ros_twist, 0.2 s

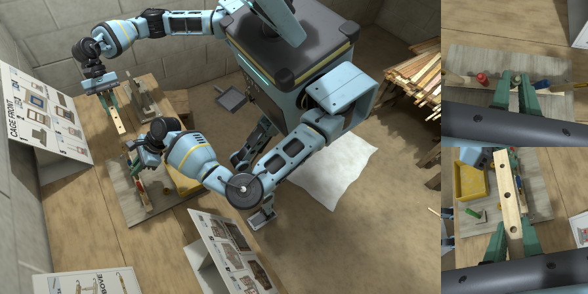R 585 -199 203, 0 65 -76, 100 0 -1, 21. L 601 1 108, 65 -8 -76, -11 -99 1, 13. Base. Camera 582 553 886, -29 -51 -81, -88 48 1

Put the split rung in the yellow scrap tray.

right_twist: {linear: {x: 0.000, y: 0.000, z: 0.000}, angular: {x: 0.00, y: 0.00, z: 0.00}}
right_gripper: {position: 0.000}
left_twist: {linear: {x: -0.121, y: 0.048, z: 0.086}, angular: {x: 0.03, y: 0.02, z: -0.38}}
left_gripper: {position: 0.012}
cmd_vel: {linear: {x: 0.000, y: 0.000}, angular: {z: 0.00}}
